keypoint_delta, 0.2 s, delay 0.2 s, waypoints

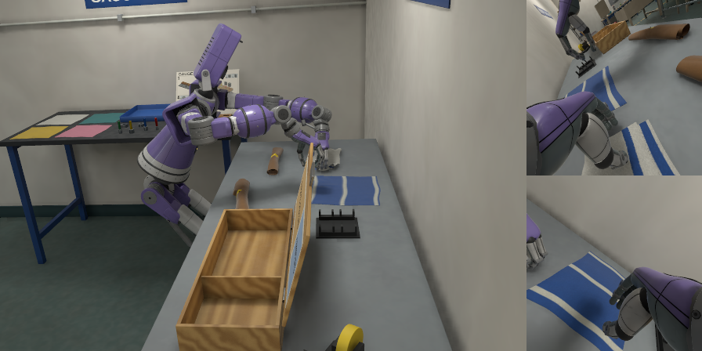R 139 644 1736, 0 100 0, 99 0 -11, 30, tips 15 24 124, 21 69 126, 4 70 125, -13 70 122. L 197 741 1979, 0 100 0, 11 0 99, 46, tips 15 -16 124, 21 -77 125, 4 -77 126, -12 -78 122. Base. Camera 1628, -2 37 93, 100 6 0

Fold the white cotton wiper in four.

R500500499496500501505500500t500500500i500500500m500501500r500500500 L500508500499500496501500504t500500500i500500500m500500500r500500500 B499500500
